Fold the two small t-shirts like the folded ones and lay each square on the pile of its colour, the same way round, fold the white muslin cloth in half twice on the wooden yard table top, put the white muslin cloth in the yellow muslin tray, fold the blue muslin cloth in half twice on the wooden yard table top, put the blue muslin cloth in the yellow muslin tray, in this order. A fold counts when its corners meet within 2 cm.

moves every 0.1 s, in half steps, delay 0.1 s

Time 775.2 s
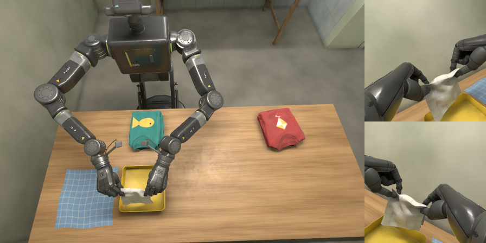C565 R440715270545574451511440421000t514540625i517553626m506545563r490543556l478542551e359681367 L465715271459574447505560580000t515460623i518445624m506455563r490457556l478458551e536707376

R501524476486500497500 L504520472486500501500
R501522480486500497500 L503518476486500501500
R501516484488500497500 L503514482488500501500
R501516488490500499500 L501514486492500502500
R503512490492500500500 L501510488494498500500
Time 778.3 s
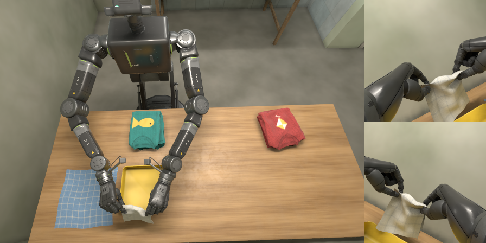C565 R440725255547564439509428431000t514540625i517553626m506545563r490543556l478542551e373705366 L466723252458564436504572569000t515460623i518445624m506455563r490457556l478458551e520709372

R503502486 L501504486
R503504490 L503504488
R502516494 L500516492
R500526496 L502524496
R500532500 L500532502
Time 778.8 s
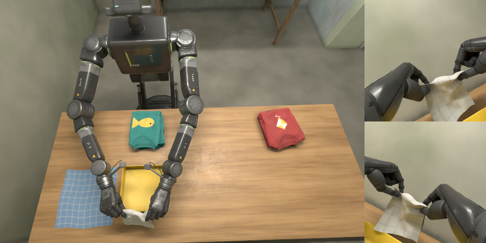C565 R441728251547564439509428431000t514540625i517553626m506545563r490543556l478542551e379707366 L466727248458564436504572569000t515460623i518445624m506455563r490457556l478458551e513704369

R500528506 L502530508
R499522516502500502500 L501524518502500500500
R500514526504500502500 L500518530504500500500
R498510536506500500500 L500514540504500498500
R500512542506500500500 L497514546506500498500
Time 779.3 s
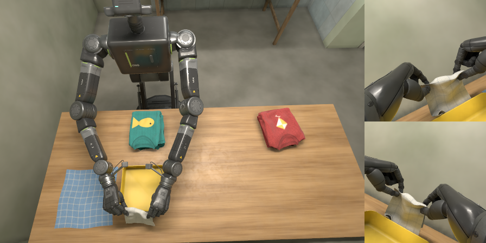C565 R441735254546566440510429430000t514540625i517553626m506545563r490543556l478542551e379712368 L466734252459566437504570571000t515460623i518445624m506455563r490457556l478458551e513710371

R498512542506500500500 L497512546506500500500
R500512538508498500500 L497514544506500500500
R498514534508500500500e472482502 L500514538506502500500
R498514528506500502500 L500514532508502500500
R500514526506500502500 L498516530508500500500
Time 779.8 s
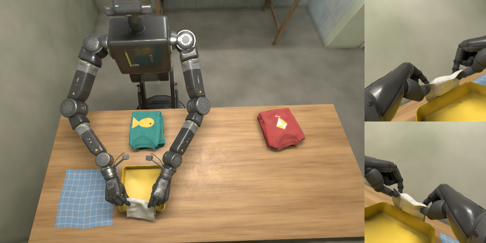C565 R440739264546569444510434426000t514540625i517553626m506545563r490543556l478542551e369710370 L466738262459569441505566575000t515460623i518445624m506455563r490457556l478458551e523720378

R501510524508498500500 L498514528506500500500e517506509
R499508522508498500500 L499512524506500498500e518502507
R499508520506500502500 L501508522506500498500
R501512520506500502500 L497510522506502500500
R499508518506500500500 L501508520506502500500
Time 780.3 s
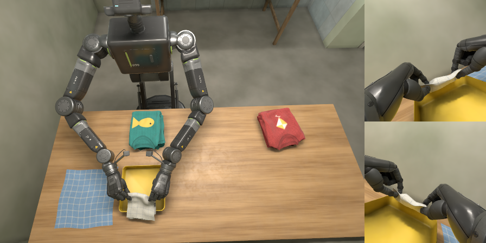C565 R440743270545573449511439422000t514540625i517553626m506545563r490543556l478542551e364707370 L465742269459573445505562579000t515460623i518445624m506455563r490457556l478458551e528723381

R501506516506500500500 L501508518506500500500
R501506514 L499506518504500500500
R499504512504500500500 L499506516504500500500
R499506512504500500500 L499506512504500498500
R500502508 L500502508
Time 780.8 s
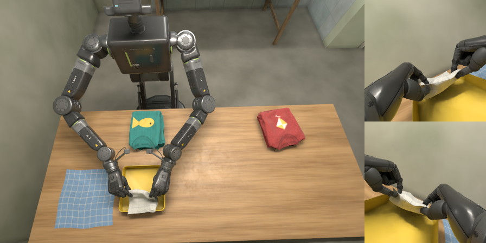C565 R440745273545575452511442419000t514540625i517553626m506545563r490543556l478542551e362706371 L465745273459575449505558581000t515460623i518445624m506455563r490457556l478458551e530724382

hold
hold
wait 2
R500498506502500502500 L502500506502500500500
R502502508504500502500 L501504510504500500500
R501504512506500500500 L499506514506500500500
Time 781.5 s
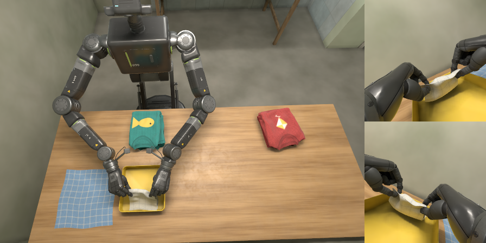C565 R440746274545576453512443419000t514540625i517553626m506545563r490543556l478542551e362705371 L465746274459576450506557582000t515460623i518445624m506455563r490457556l478458551e531724383

R501506514508500500500 L499508516508500500500
R499508516510500501500 L499510518510500501500
R499512520514500503500 L499512522512500499500
R499514522516500503500 L500516526516500499500
R499514524518500503500 L500516528518500499500
